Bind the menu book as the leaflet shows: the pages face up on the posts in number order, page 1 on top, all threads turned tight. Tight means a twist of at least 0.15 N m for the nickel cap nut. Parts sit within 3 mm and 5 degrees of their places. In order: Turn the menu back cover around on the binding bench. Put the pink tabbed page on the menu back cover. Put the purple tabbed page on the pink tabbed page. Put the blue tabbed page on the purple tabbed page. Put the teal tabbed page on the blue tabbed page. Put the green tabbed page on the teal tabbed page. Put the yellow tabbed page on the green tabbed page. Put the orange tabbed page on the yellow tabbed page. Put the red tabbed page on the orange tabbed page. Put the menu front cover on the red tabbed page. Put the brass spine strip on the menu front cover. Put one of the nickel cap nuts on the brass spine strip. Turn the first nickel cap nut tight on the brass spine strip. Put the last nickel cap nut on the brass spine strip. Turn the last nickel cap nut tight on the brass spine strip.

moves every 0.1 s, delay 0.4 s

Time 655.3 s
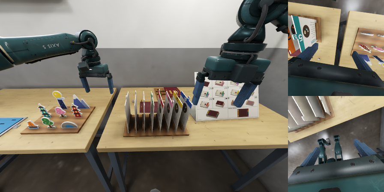C531 R555543310500600500599500489110e612501262 L447557353501600500400501510110e401513295 E506531

hold
L503501499502495500500
L507503498506487499500
L511505497510478497500
L513507496512470496500
L514509496512466494500
L513510496512465492500e491497490
L509512496511465490500
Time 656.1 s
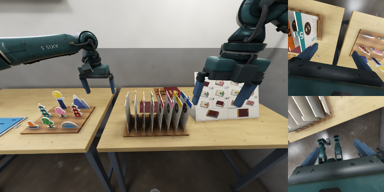C531 R555543310500600500599500489110e612501262 L450559353502600508400502492110e399513293 E506531

L506513495510465488500
L503512495509468487500
L501510496507473488500
L499507498504483492500
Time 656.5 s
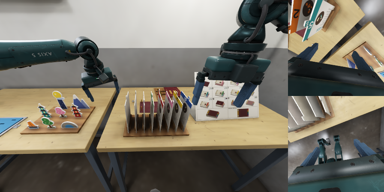C531 R555543310499600500599501489110e612501262 L455563351503596526418518446110e395512289 E506531

L500503500502493496500
L500501500
hold
hold
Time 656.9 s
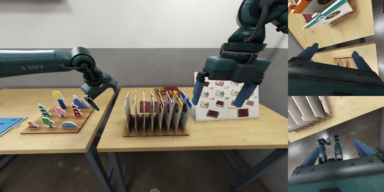C531 R555543310500600500599500489110e612501262 L456567349506593537446534423110e391514287 E506531

R500498500 L500498500e502495500
R500494500e500494500 L500494500e502490500
R500488500e500488500 L500487500e501486500
R500482500e500482500 L500482500e500482500
R500477500e500478500 L500477500e500478500
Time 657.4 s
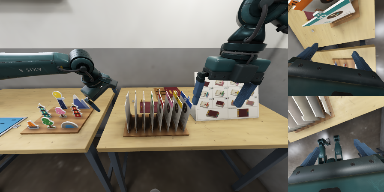C531 R555543310500600500599500489110e612501262 L456567349507592538449536422110e391514286 E506531

R500473500e499476500 L500473500e501476500
R500474500e499477500 L500473500e501477500
R500477500e499478500 L500477500e501478500
R500479500e500479500 L500479500e500479500
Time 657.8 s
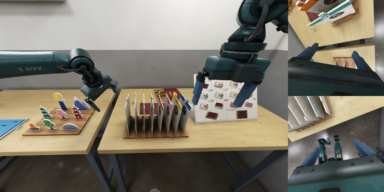C531 R555543310500600500599500489110e612500262 L456567349507592538449536422110e391513286 E506531

R500479500e500479500 L500479500e500479501
R500479500e500479500 L500479500e500479501
R500479500e500479500 L500479500e500479500
R500479500e500479500 L500479500e500479500
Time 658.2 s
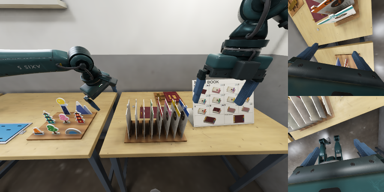C531 R555542310500600500599500489110e612499262 L456566349506592538449536422110e391512285 E506531

R500479500e500479500 L500479500e500479500
R500479500e500479500 L500479500e500479500
R500479500e500479500 L500479500e500479500
R500480500e500479500 L500480500e500479500
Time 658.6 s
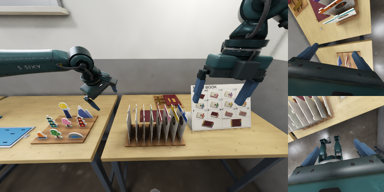C531 R555542310500600500599500489110e612499262 L456565349507592538449536422110e391512286 E506531

R500480500e500479500 L500480500e500479500
R500480500e500479500 L500480500e500479500
R500482500e501480500 L500482500e500480501
R500487500e501483500 L500487500e500483501
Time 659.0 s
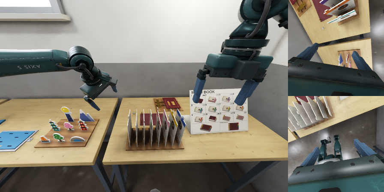C531 R555542310500600500599500489110e612499262 L456565349507592538449536422110e391512286 E506531

R500493500e501490500 L500493500e500490501
R500498500
hold
hold
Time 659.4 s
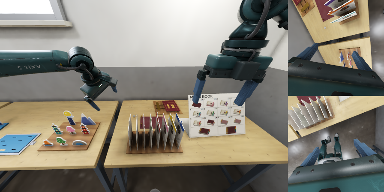C531 R555543310500600500599500489110e612500262 L456566349506592538449536422110e391513286 E506531

hold
hold
L500500500 B501499496
B504496487
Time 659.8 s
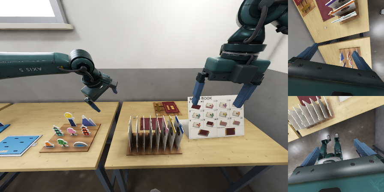C531 R555544310500600500599500489110e612501262 L456567349507592538449536422110e391514286 E506531

B509491474
B514486460
L502500501 B517482448
B520478439
B522476432
